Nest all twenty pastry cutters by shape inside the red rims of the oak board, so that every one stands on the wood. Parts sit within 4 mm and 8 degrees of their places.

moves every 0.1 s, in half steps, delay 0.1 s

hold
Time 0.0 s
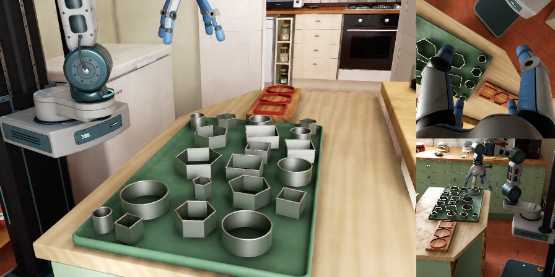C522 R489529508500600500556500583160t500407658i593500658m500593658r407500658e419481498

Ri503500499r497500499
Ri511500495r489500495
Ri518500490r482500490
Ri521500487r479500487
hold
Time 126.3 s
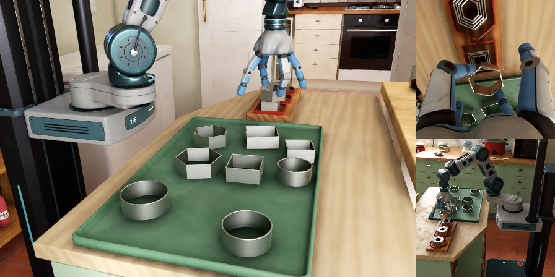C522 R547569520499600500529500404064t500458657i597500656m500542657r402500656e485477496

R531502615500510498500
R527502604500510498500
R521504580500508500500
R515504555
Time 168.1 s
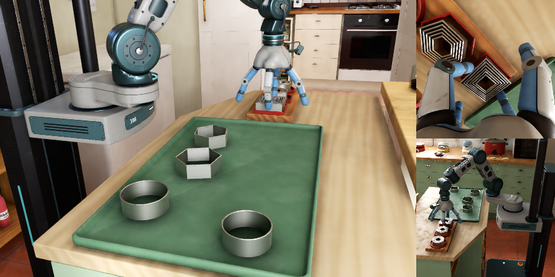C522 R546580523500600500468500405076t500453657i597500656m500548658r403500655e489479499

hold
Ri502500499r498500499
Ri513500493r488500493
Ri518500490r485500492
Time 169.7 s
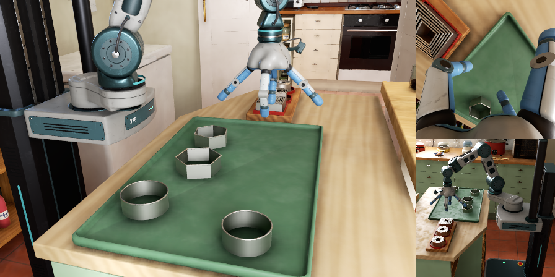C522 R536573479500600500468500405082t500450657i624500638m500551658r376500638e472473477

R469500377
R473500378
R473500378
R472500375
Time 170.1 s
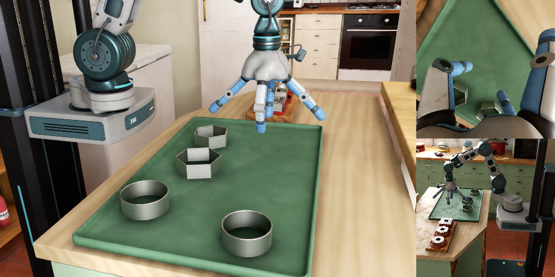C522 R530573452500600500468500405082t500450657i624500638m500551658r376500638e468474466

R470500375
R469500377
R471500377
R473500378
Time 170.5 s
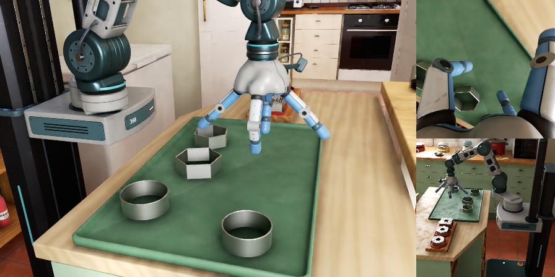C522 R524573426500600500468500405082t500450657i624500638m500551658r376500638e466477456

R471500377e494526441
R471500377498502500500
R471500377
R473500378
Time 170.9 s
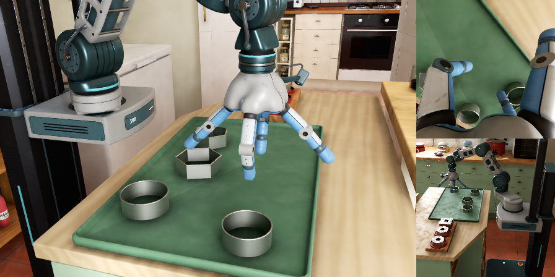C522 R518573400500600500468500405082t500450657i624500638m500551658r376500638e466483443

R473504386
R474510399
R481516421
R490522444
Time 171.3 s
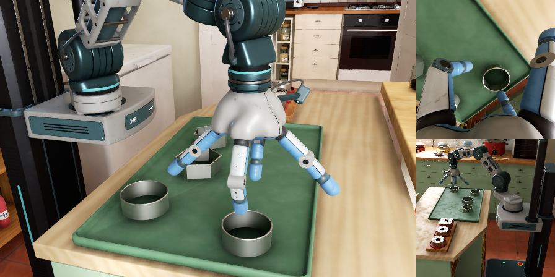C522 R513575378500600501468501405082t500450657i624500638m500551658r376500638e467492431

R494522466
R498516483
R500510494
hold
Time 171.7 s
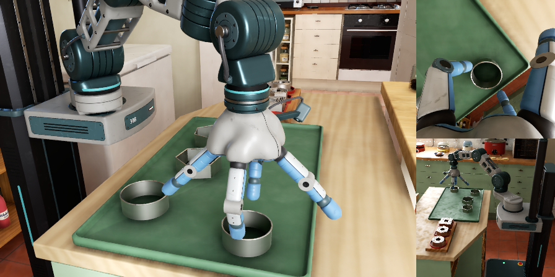C522 R512578373500600500468500405082t500450657i624500638m500551658r376500638e468496428

R500502500
hold
hold
R502514500
R502528499
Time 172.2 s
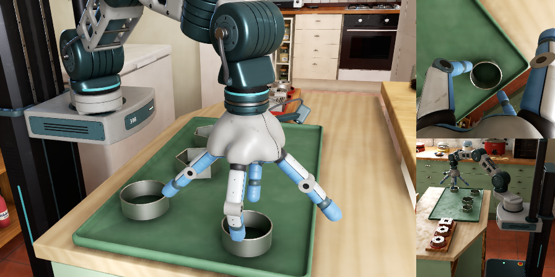C522 R512579373500600500468500405082t500450657i624500638m500551658r376500638e468496428

R502530500
R500522500
hold
R500504500
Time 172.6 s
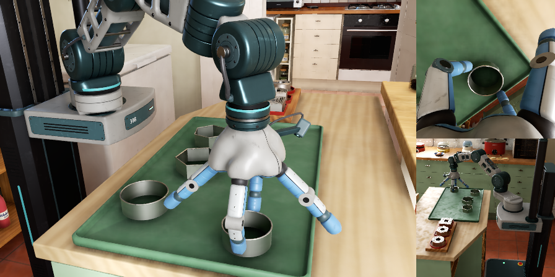C522 R512584373500600500468500405082t500450657i624500638m500551658r376500638e469498427

hold
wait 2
Rt500504501m500495500
hold
Rt500505500m500495500
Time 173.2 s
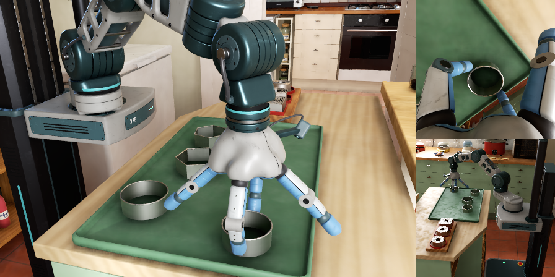C522 R512584373500600500468500405078t500452658i624500638m500549658r376500638e469498427

Rt500506500m500495500
Rt500503499i499500501m500496499r501500501
Rt500505499i496500504m500490498r503500503
Rt500508498i493500506m500485497r507500506
Rm500486497r507500506
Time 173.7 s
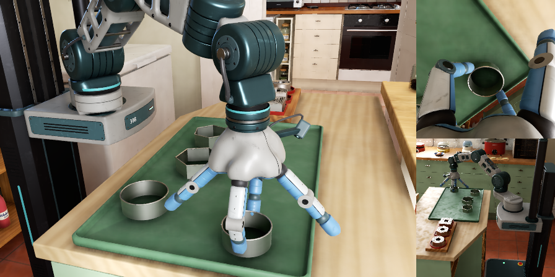C522 R512584373500600500468500405073t500454658i621500641m500546658r378500640e469498427

R500488500t500509498i493500505m500486497r507500506
R500468500i493500505r507500505
R501450504i493500505r507500505
R501440511i493500505r507500505e491484510
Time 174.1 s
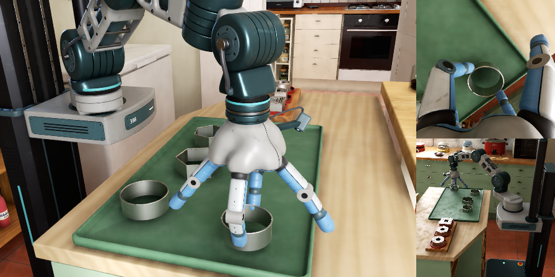C522 R512579373500600500468500405072t500455657i612500647m500546658r387500647e468496428

R507446529i493500505r507500505
R513458555502496500500i493500504r507500504
R523472586502494500500i493500504r503500502
R530488611500492502500
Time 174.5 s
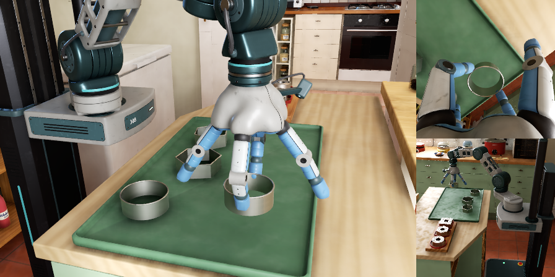C522 R515569384500600500470500405072t500455657i604500653m500546658r395500652e466488435

R531496623500492502500i495500502r502500501
R532500628502492500500i496500502r501500500
R533500628502492500500
R533500628502492500500i498500501r502500501e496476555
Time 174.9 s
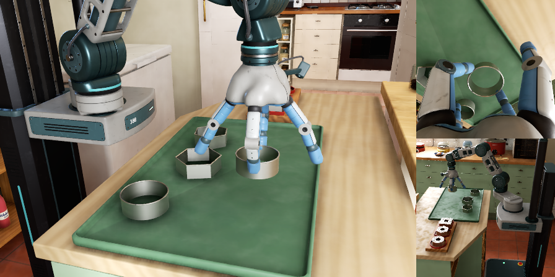C522 R522569411500600499475499403072t500455657i599500655m500546658r396500653e466479450

R533498628502492500500r504500502
R532498626502492500500
R534500626502492500500
R533500628502492500500r503500501
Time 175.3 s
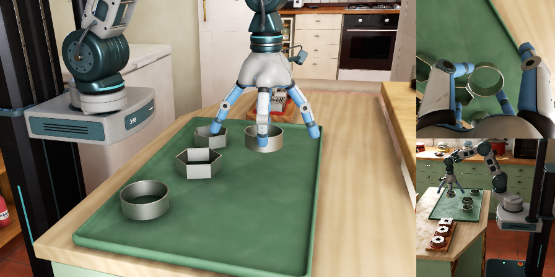C522 R529569438500600499481499402072t500455657i598500656m500546658r399500654e467475461

R532500626502492500500
R532500626500492500500r503500501
R534498626500492500500
R532498628502492500500e524502543
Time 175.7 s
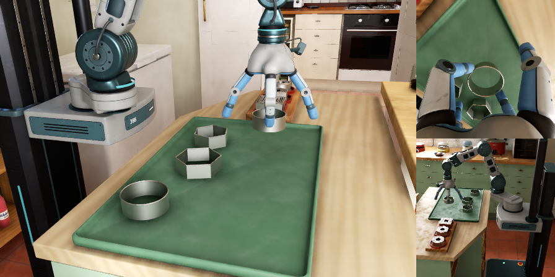C522 R536569465500600499486499401072t500455657i598500656m500546658r403500656e471474472

R532500626502492500500e527504542
R532500626502492499500
R533500628500492500500
R533500628500490500500
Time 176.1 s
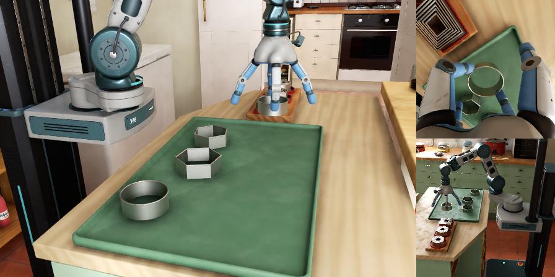C522 R543569492500600500492500400072t500455657i598500656m500546658r403500656e477474483

R532500626500490500500
R532500624502492499500
R532500626502492499500
R532500626500492500500
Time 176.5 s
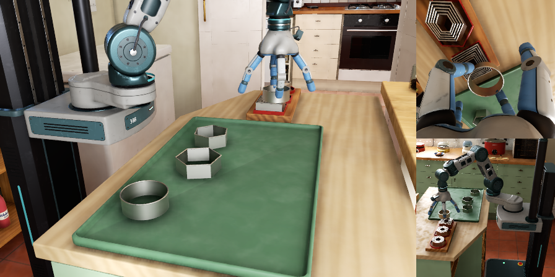C522 R549569519500600500498500400072t500455657i598500656m500546658r403500656e487477496

R532500626500492500500
R534500626500492498500e543530573
R532500626500492498500e541536574
R532500626500492498500
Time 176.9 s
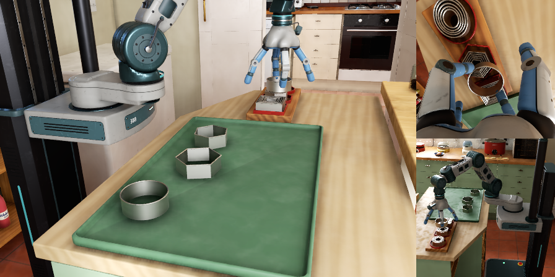C522 R556569546500600500504500400072t500455657i598500656m500546658r403500656e496483512

R530500619502492499500
R527502606502492499500
R521504582
R514506557500496498500
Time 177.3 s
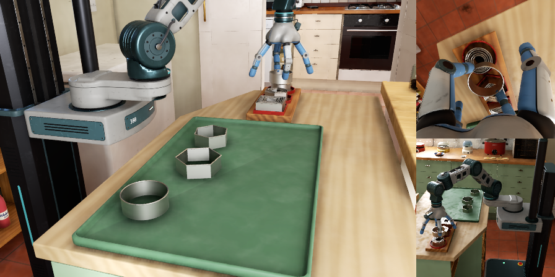C522 R562570568500600500509500400072t500455657i598500656m500546658r403500656e504491528

R510506534
R506504516
R502500507
R500500502
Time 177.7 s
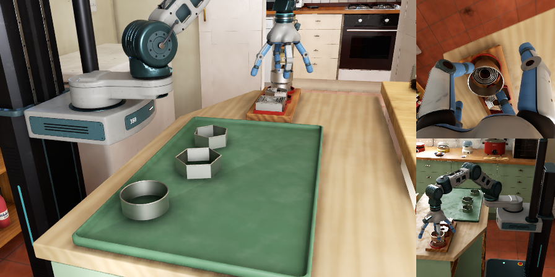C522 R563571573500600500510500401072t500455657i598500656m500546658r403500656e505493532

hold
R500500500
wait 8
R500504500
R500508500498500501500
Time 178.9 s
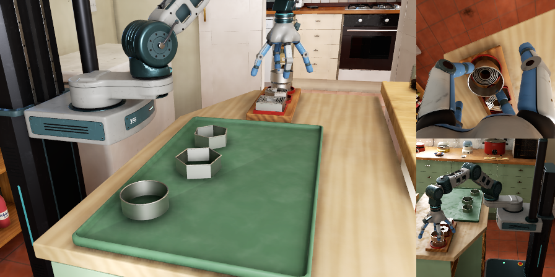C522 R563571574501600500510500401072t500455657i598500656m500546658r403500656e505493532

R498518500
R500526500
R500532500
R500534500
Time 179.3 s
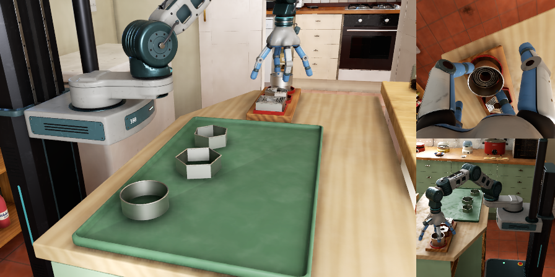C522 R563575573500600499510499401072t500455657i598500656m500546658r403500656e506495533

R500530502
R500518500
R500508498
hold
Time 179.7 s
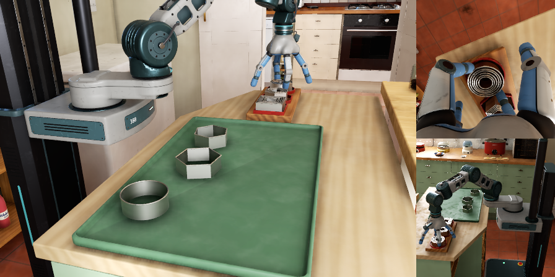C522 R563580574500600499510499401072t500455657i598500656m500546658r403500656e507496534

hold
Rt500504499m500493498
Rt500499500m500499500
Rt500498500m500502500
Rt500496500m500504500
Rt500494500i508500496m500506500r492500496
Ri515500491r483500490
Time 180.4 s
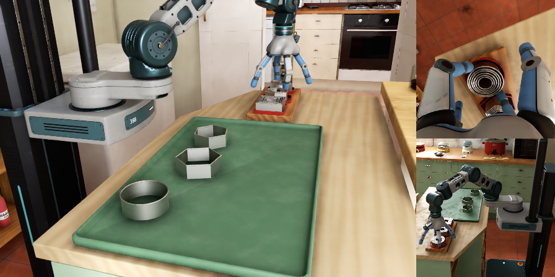C522 R563581573500600499510499401079t500451657i598500656m500549658r403500656e507496534

Ri515500491m500503500r482500489
Ri514500490r483500489
R500490500i512500491r488500491
R500472500i509500493r492500494
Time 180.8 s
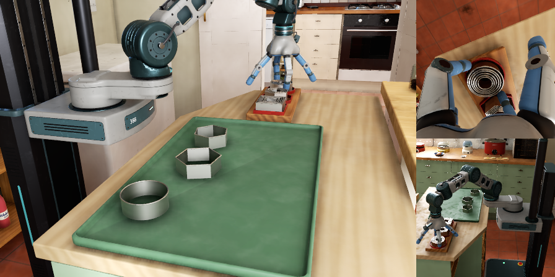C522 R563580573500600499510499401086t500447657i615500645m500552658r382500643e507496534

R492462490i506500495
R480464472500498500500i504500497r498500498
R466476446500496500500
R450488419500492500500
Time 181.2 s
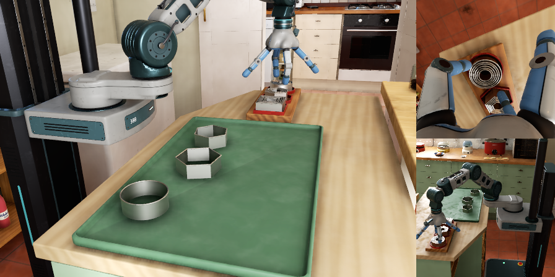C522 R561574570500600499511499401086t500447657i623500639m500552658r377500639e502490528

R437496399500492500500e444456411
R431498390500492502500
R430500387501492502500
R430500387501490502500
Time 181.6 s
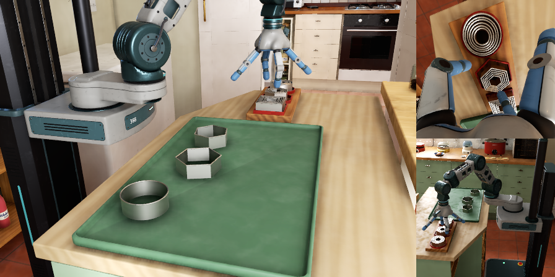C522 R548573548501600500517499401086t500447657i624500638m500553658r376500639e489480509

R428500387500490502500
R428498385500492502500
R430500387500492502500
R430500387500492502500
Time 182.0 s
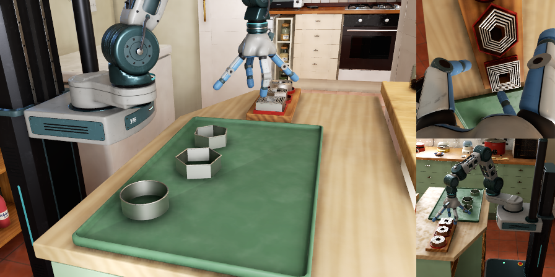C522 R533573524501600500524500403086t500447657i624500638m500553658r376500639e474473492

R430500387500492502500
R430498387500492502500
R430500387498492501500
R430500387498490501500
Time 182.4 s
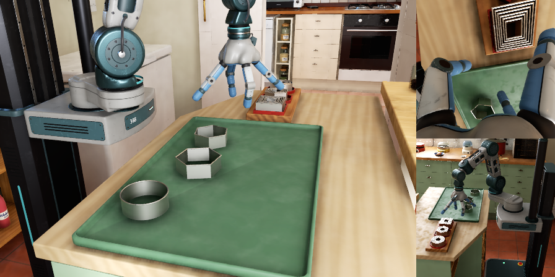C522 R518573500501600501530500405086t500447657i624500638m500553658r376500639e456469479

R434502394500492502500
R442508405500494502500
R455516425500494502500
R470522449
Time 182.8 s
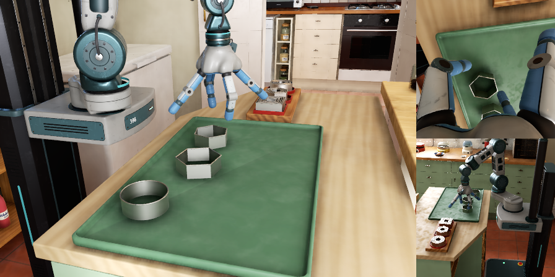C522 R504574479501600501536500407087t500447657i624500638m500553658r376500639e444468472

R481522468
R489516485498500501500
R496510493
hold
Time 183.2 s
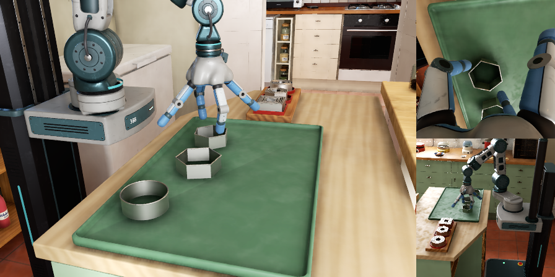C522 R500578473500600500537500407087t500447657i624500638m500553658r376500639e444468471

R500502500500500500500
hold
hold
R500514498
R500528498
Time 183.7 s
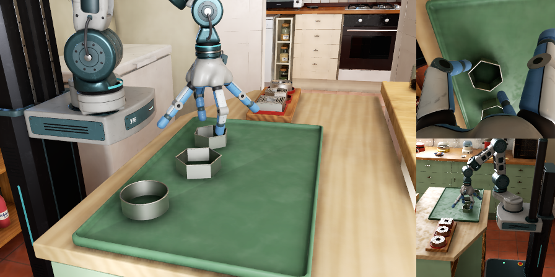C522 R500579473500600500537500407087t500447657i624500638m500553658r376500639e445468471

R500530498
R500522500
R500510500
hold
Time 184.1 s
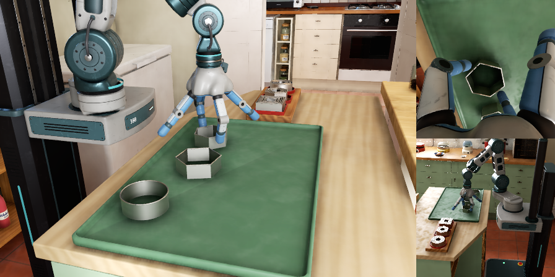C522 R500584472500600500537500407087t500447657i624500638m500553658r376500639e448469471

hold
Rt500505500m500495500
hold
Rt500505500m500495500
Rt500505500m500495500
